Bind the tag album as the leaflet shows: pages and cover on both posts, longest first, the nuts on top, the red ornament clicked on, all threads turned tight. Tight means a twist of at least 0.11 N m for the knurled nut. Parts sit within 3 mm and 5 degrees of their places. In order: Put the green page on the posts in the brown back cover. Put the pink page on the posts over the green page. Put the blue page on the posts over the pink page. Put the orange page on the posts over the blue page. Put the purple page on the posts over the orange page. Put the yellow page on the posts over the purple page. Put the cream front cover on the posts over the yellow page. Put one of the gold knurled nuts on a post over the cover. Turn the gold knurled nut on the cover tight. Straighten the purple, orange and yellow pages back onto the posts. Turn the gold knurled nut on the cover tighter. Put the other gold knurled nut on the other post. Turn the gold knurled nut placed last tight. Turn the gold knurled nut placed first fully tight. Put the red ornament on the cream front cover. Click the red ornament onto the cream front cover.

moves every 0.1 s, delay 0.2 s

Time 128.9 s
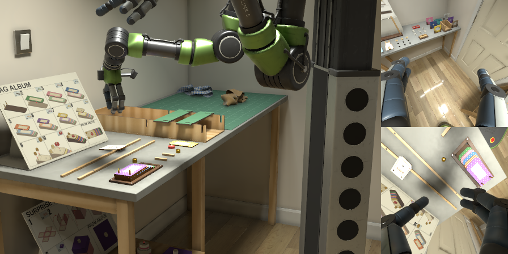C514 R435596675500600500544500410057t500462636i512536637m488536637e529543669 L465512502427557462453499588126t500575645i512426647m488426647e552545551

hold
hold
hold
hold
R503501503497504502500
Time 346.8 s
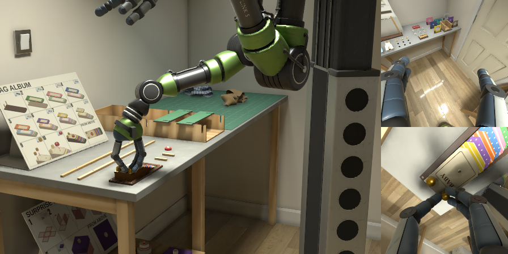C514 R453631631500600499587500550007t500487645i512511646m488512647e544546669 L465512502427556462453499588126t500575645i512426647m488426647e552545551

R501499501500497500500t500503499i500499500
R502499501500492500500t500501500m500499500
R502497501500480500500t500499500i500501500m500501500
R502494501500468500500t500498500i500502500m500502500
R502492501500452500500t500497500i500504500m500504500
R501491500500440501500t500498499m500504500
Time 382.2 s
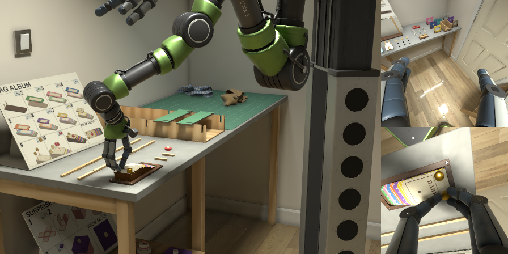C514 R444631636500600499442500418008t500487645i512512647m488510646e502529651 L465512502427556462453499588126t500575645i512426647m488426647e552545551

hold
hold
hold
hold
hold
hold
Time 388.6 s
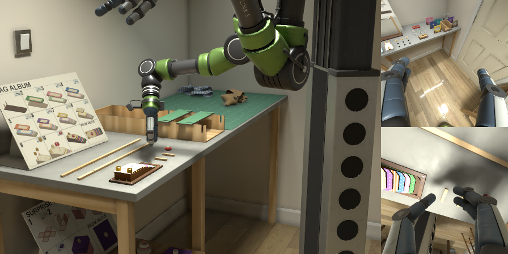C514 R468625695500600499510501600033t500474646i512525647m488525647e544546675 L465512502427556462453499588126t500575645i512426647m488426647e552545551

R522512554501533500500
R517512541501525500500
R512511529501518500500
R508509518501512499500
R505507510
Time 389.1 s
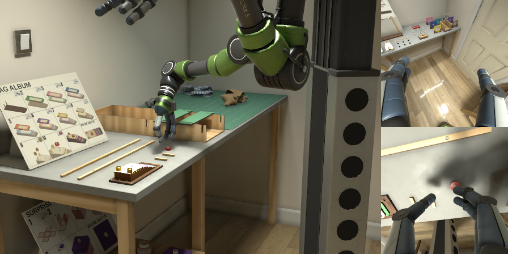C514 R476630715500600498551502586033t500474646i512525647m488525647e545546676 L465512502427556462453499588126t500575645i512426647m488426647e552545551

hold
hold
hold
hold
hold
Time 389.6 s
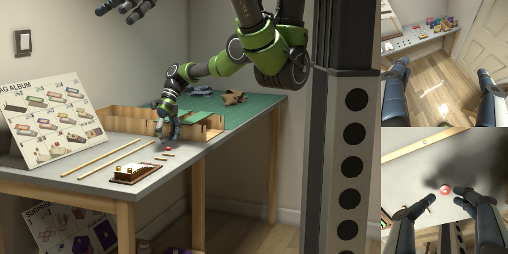C514 R478632720500600499560500580033t500474646i512525647m488525647e545545677 L465512502427556462453499588126t500575645i512426647m488426647e552545551

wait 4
R500506498500500501500
R500513497
R500517498
R500517499
R501513499
R501509499
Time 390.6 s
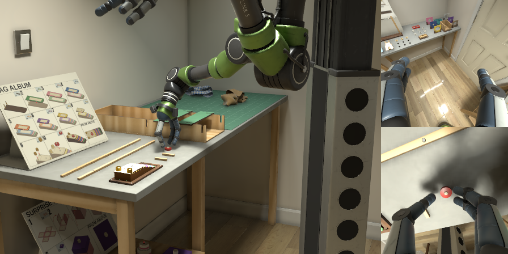C514 R478636720500600499560501580033t500474646i512525647m488525647e544545678 L465512502427556462453499588126t500575645i512426647m488426647e552545551

hold
hold
R501501500
hold
Ri500501500
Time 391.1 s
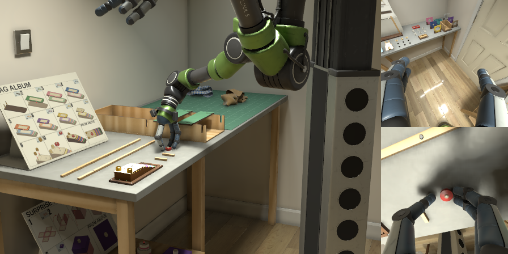C514 R478639719500600499560501580033t500474646i512525647m488525647e543545679 L465512502427556462453499588126t500575645i512426647m488426647e552545551

hold
Rt500504500i500496500m500496500
Rt500505500m500495500
R501500500t500505500i500495500
Rt500505500i500495500m500495500
Rt500505500i500495500m500495500
Rt500505500i500495500m500495500
Rt500505500i500495500m500495500
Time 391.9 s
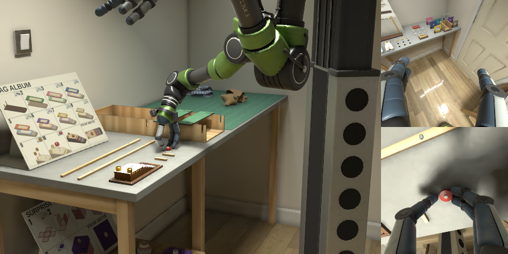C514 R478639719500600499560501580023t500480646i512519647m488520647e543545679 L465512502427556462453499588126t500575645i512426647m488426647e552545551

Rt500502499i500499499m500499499
Rt500505498i500497499m500497499
Rt500507497i500495498m500496498
hold
Rm500495499
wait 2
R500497500
R500494499
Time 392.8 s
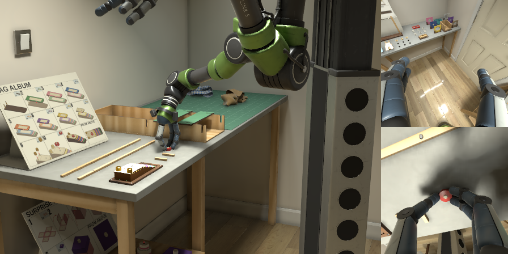C514 R478639719500600499560501580018t500482645i512517646m488517647e543545679 L465512502427556462453499588126t500575645i512426647m488426647e552545551

R500489496501499500500
R499486491501497500500
R495483481500493501500
R492481469500489501500
R487480455500484500500
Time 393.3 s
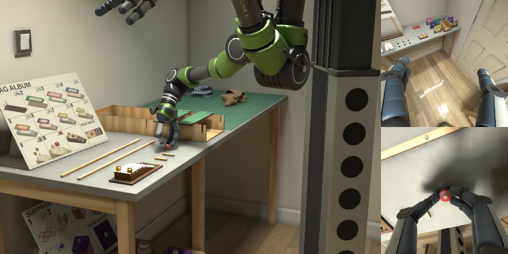C514 R477636718500600500559500581018t500482645i512517646m488517647e544545677 L465512502427556462453499588126t500575645i512426647m488426647e552545551

R484481444500479500500
R482483436500476500500
R481485432499475500500
R481487430499475500500
R481489430499475500500
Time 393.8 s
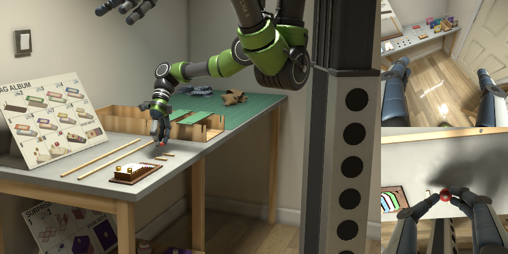C514 R471629698500600501537499593018t500482645i512517646m488517647e548546673 L465512502427556461453499588126t500575645i512426647m488426647e552545551

R481491430499474501500
R480493430499474501500
R480495429499474500500
R480497430499474500500
R482499437499477500500
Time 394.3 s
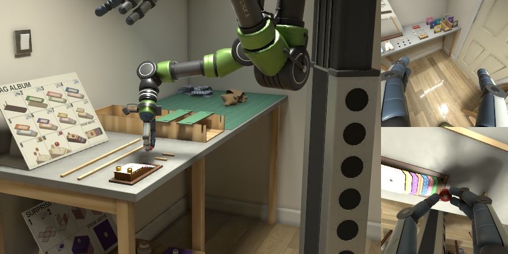C514 R463625670499600501502499600018t500482645i512517646m488517647e546546672 L465512502427556461453499588126t500575645i512426647m488426647e552545551

R485501446499480500500
R489504458499485500500
R492506470499489500500
R495506481499493500500
R497505490
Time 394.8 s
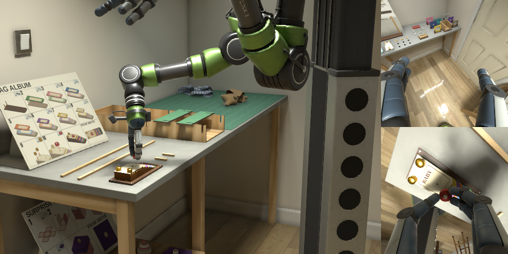C514 R456625648500600501474499597018t500482645i512517646m488517647e536545670 L465512502427557462453499588126t500575645i512426647m488426647e552545551

R499503496
hold
hold
hold
hold
